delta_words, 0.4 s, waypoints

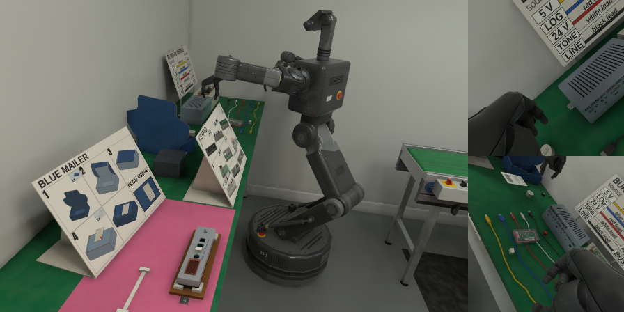R 265 537 2068, 0 100 0, -94 0 -34, 18, tips 15 24 124, 15 70 125, 7 44 74, -10 40 66, -22 39 59. L -90 525 1771, -2 100 7, 95 4 -30, 32, tips 15 -13 124, 15 -77 125, 6 -43 74, -10 -40 66, -21 -39 60. Base. Camera 726, 4 44 90, 100 -8 0

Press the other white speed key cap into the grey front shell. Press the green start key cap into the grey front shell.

R left 22 down 25 near 25 ccw 9 open 1t500500500i500500500m500500500r500500500l500500500 L left 54 down 19 near 9 tipaway 3 ccw 18 close 9t500493500i500509500m500500499r500500499l500500499 B500500500
